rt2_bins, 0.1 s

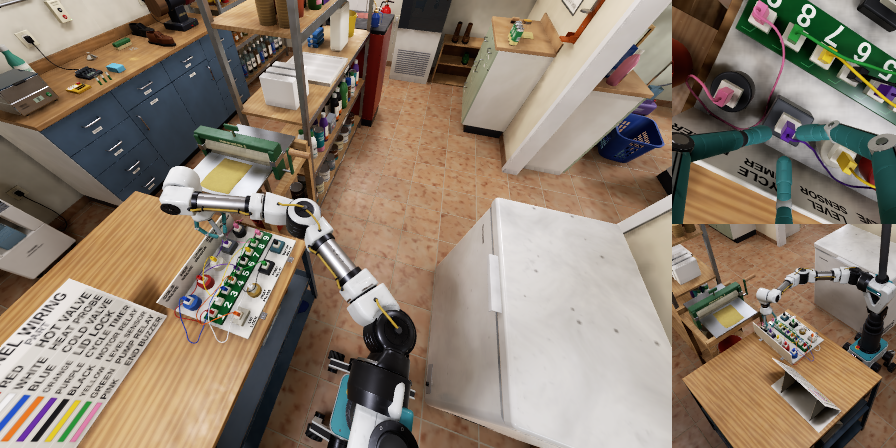R 759 -381 115, 0 2 -100, -1 100 2, 27, tips 0 -20 200, 17 10 199, -17 10 200. Base. Head -71 56. Camera 180 -76 905, 17 -53 -83, -95 -32 0

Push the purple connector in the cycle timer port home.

0 128 128 128 128 128 128 216 128 128 128 128 128 128 128 128 128 128 128 128 128 128
